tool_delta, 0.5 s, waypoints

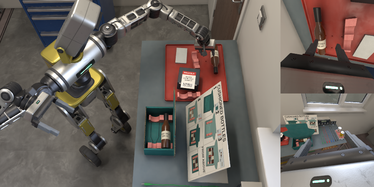R -343 903 447, 84 40 -37, -24 -34 -91, 110. L 302 1342 1075, 28 95 9, -92 24 31, 58. Base. Camera 1438, -6 85 52, 100 7 0

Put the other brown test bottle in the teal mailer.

R500500500 L460477517498499473500 B500500500
